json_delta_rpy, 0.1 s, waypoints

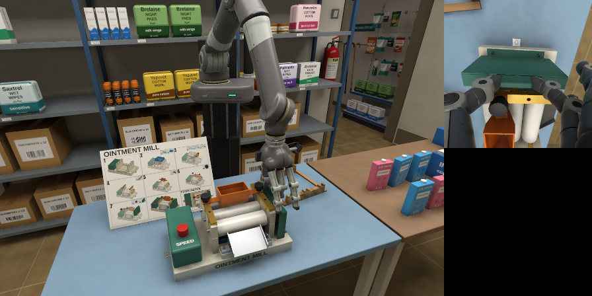R 544 262 176, 2 2 -100, 91 42 2, 43, tips 0 -38 175, 30 95 176, 0 29 178, -30 94 176. Base. Camera 1247 193 664, -89 -13 -43, -13 99 -3

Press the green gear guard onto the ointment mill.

{"arm": {"position": {"x": 0.1, "y": 0.2, "z": 0.4}, "rotation": {"roll": -0.4, "pitch": 0.4, "yaw": 0.3}, "grip": 0.20, "thumb": {"thumb_x": 0.0, "thumb_y": 2.4, "thumb_z": -0.5}, "index": {"index_x": 0.0, "index_y": -0.1, "index_z": 0.1}, "middle": {"middle_x": 0.0, "middle_y": -4.5, "middle_z": -1.0}, "ring": {"ring_x": 0.0, "ring_y": 0.1, "ring_z": -0.1}}, "base": {"forward": -0.1, "left": 0.0, "turn_left": 0.0}}
